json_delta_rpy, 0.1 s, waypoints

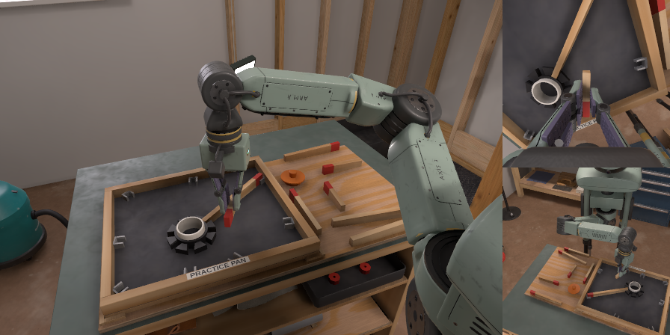R 632 118 113, -1 0 -100, -68 -74 1, 11. Base. Camera 157 365 545, 71 -45 -55, -55 -83 -3

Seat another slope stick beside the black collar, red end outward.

{"arm": {"position": {"x": -13.5, "y": 74.1, "z": -10.8}, "rotation": {"roll": 0.5, "pitch": -0.4, "yaw": 10.5}, "grip": 0.00}, "base": {"forward": -0.6, "left": -0.3, "turn_left": 0.0}}
